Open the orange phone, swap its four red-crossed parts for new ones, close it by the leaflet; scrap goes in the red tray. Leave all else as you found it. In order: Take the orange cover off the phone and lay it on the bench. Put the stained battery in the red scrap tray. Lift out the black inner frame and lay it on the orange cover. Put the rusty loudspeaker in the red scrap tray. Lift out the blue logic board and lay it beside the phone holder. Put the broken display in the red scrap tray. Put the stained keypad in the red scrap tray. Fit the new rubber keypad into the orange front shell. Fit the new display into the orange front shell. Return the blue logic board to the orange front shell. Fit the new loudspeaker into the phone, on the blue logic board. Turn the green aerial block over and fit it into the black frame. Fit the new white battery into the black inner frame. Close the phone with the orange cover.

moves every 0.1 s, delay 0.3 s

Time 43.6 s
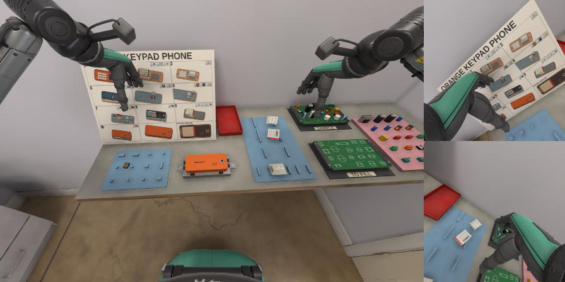C549 R573567345500600500502500600096t515488623i521606624m504606625r487607622l472604602e620550257 L445561345501600499500499400096t515512623i521394624m504394625r488393622l472396602e390555270 E500542

hold
B498497501
B492490503
B486481507
B480473509
R504499497 B477468511
B476467511
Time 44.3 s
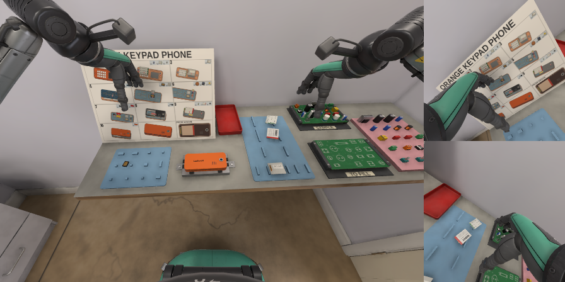C549 R574567345501600499502501600096t515488623i521606624m504606625r487607622l472604602e620550257 L445561345501600499500499400096t515512623i521394624m504394625r488393622l472396602e390555271 E500542

B478469510
B482475508
B488484506
hold
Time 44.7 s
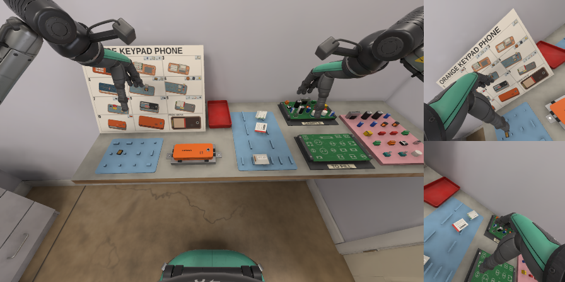C549 R573567345500600500502500600096t515488623i521606624m504606625r487607622l472604602e620550257 L444561345500600499500499400096t515512623i521394624m504394625r488393622l472396602e390555270 E500542

hold
hold
hold
hold
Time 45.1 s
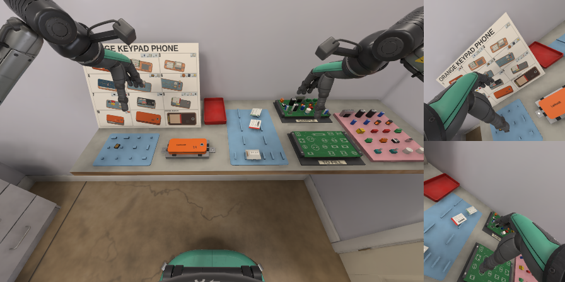C549 R574567345500600500502500600096t515488623i521606624m504606625r487607622l472604602e620550257 L445561345501600499500499400096t515512623i521394624m504394625r488393622l472396602e391555270 E500542

hold
hold
hold
E502501
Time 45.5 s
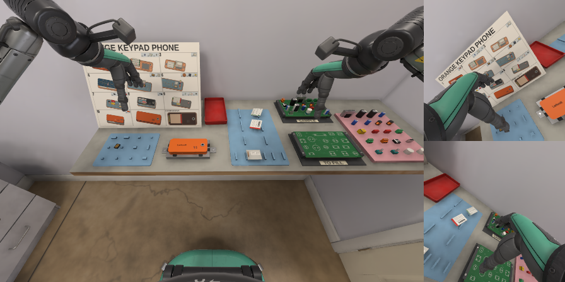C549 R573567345500600500502500600096t515488623i521606624m504606625r487607622l472604602e620550257 L444561345500600499500499400096t515512623i521394624m504394625r488393622l472396602e390555270 E500542

E510509
E518517
E519518
hold
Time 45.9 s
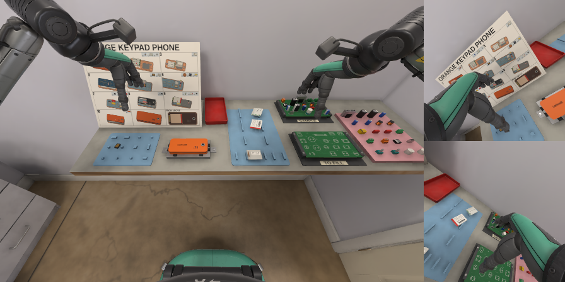C550 R575567344500600500503500600096t515488623i521606624m504606625r487607622l472604602e621549255 L446561346501600499498499400096t515512623i521394624m504394625r488393622l472396602e391555271 E501542

hold
hold
hold
hold
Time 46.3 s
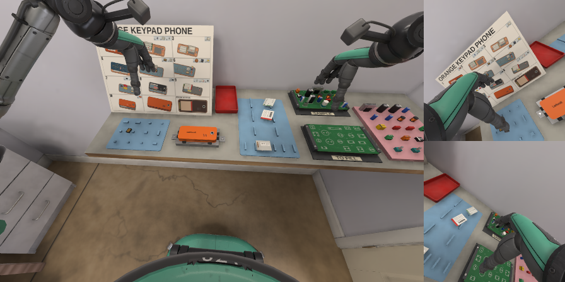C553 R582565340500600500509500600096t515488623i521606624m504606625r487607622l472604602e622548249 L454560350501600499492499400096t515512623i521394624m504394625r488393622l472396602e394554279 E505546

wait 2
Lt507496501i500497499m500499500
Lt537473501i501491496m500491499r500496499
Lt558443487i503475486m500478495r498487495l497496497
Lt550418467i505470479m500461483r496472485l494491493
Lt510412453i505470475m500465479r496469480l490484486
Lt485439464i503484485r497479484l491484485
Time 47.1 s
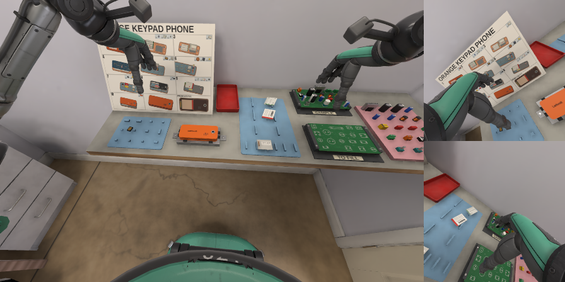C553 R582565340500600500509500600096t515488623i521606624m504606625r487607622l472604602e622548248 L454560350501600499492499400095t539499625i522389622m504388625r487391621l472395602e394554279 E505546

Lt479469482i501495495m500491491l494492492
Li501499499m500499499
Lt496503506i501509508m500523516r500511509l499501500
Lt491511513i502518515m501581519r503560521l502525513
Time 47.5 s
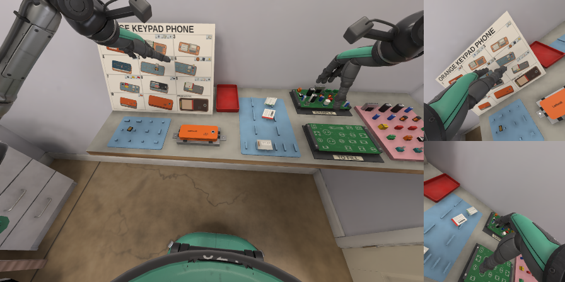C553 R582565340500600500509500600096t515488623i521606624m504606625r487607622l472604602e622548248 L454560350501600499492499400035t566404579i526358600m504349604r483359601l462381591e394553279 E505546

Lt483517516i502524517m501607480r507598493l511566504
Lt476517511i502517511m501581444r507587451l516577471
Lt483511505i501511506m501533444r505543439l512551450
Lt491506502i500508504r501507462l507515462
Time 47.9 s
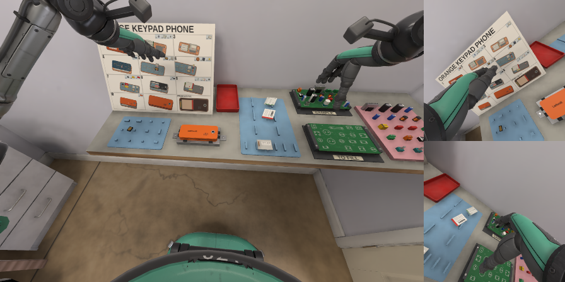C553 R582565340500600500509500600096t515488623i521606624m504606625r487607622l472604602e622548248 L454560350501600499492499400000t550409590i529375614m505427621r485419620l466412606e394554279 E505546

Lt498503500m500499493
Lt500502501m500500498l501499495
Lt500502500m500500499
Ri501500500r500489501l500498501 Ll500500498
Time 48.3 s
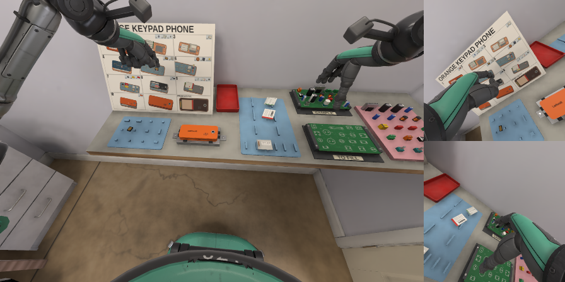C553 R582565340500600500509500600096t515488623i521606624m504606625r487607622l472604602e622548248 L454560350500600499492499400000t533420594i529388621m506460565r490462560l478463558e394553279 E505546

Ri502500500m501500500r500458494l502476507 Ll500500499
Ri502500500m502500500r502437467l506446496
Rm502500500r503449447l507439468
Rr502476456l505461455
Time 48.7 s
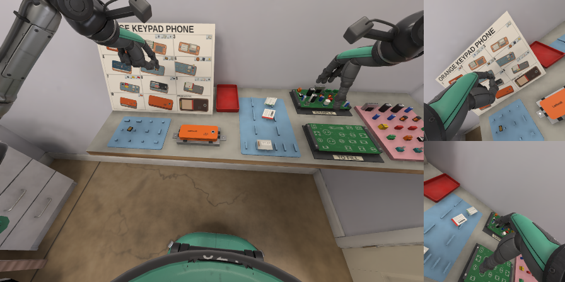C553 R582565340500600500509500600096t515488623i522605624m504606625r487600622l472602603e622548248 L454560350501600499492499400000t533422594i529390622m506460564r490462559l478463555e394553279 E505546

Rl501489465
Rr500500496l500501484
Ri501498501r500501496
R493501499t500506501i501491501m500494500r500501496l501500497 L500501499501502499500
